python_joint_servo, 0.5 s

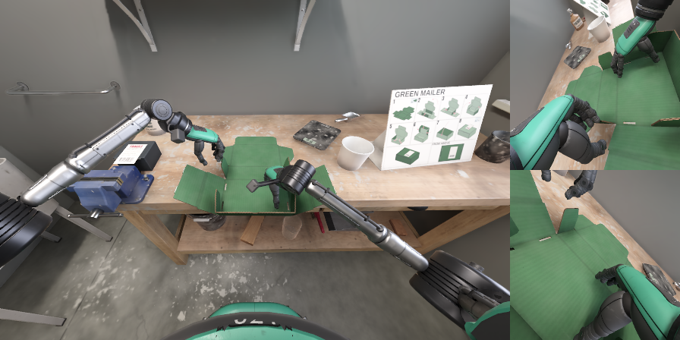R joints 30 31 -48 115 16 -77 42, 466 -61 27, 4 0 -100, 97 22 4, 96, tips 16 -12 123, 21 105 124, 4 106 125, -13 107 122, -28 104 102. L joints 58 43 -51 90 79 -70 -24, 537 147 110, -3 3 -100, -52 85 4, 30, tips 15 -25 124, 21 -70 125, 4 -70 125, -12 -70 122, -28 -72 109. Torso joints 325. Base. Head 0 43. Camera 105 0 503, 70 0 -72, 0 -100 0
right.servo_j([0.525, 0.540, -0.831, 1.999, 0.278, -1.349, 0.726])
right.gripper.move(0.096)
right.move_thumb(0.016, -0.012, 0.123)
right.move_index(0.021, 0.105, 0.124)
right.move_middle(0.004, 0.106, 0.125)
right.move_ring(-0.013, 0.107, 0.122)
right.move_little(-0.028, 0.104, 0.102)
left.servo_j([1.014, 0.757, -0.894, 1.575, 1.382, -1.228, -0.413])
left.gripper.move(0.030)
left.move_thumb(0.015, -0.025, 0.124)
left.move_index(0.021, -0.070, 0.125)
left.move_middle(0.004, -0.070, 0.125)
left.move_ring(-0.012, -0.070, 0.122)
left.move_little(-0.028, -0.072, 0.109)
torso.move(0.325)
base.move(0.000, 0.000, 0.000)
head.move(-0.005, 0.748)

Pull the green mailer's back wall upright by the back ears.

right.servo_j([0.560, 0.442, -0.867, 1.950, 0.239, -1.418, 0.758])
right.move_thumb(0.015, -0.012, 0.123)
right.move_index(0.021, 0.106, 0.124)
right.move_little(-0.028, 0.105, 0.102)
left.servo_j([1.138, 0.514, -0.901, 1.114, 1.542, -1.373, -1.004])
left.move_thumb(0.015, -0.024, 0.124)
left.move_ring(-0.012, -0.069, 0.122)
left.move_little(-0.027, -0.072, 0.109)
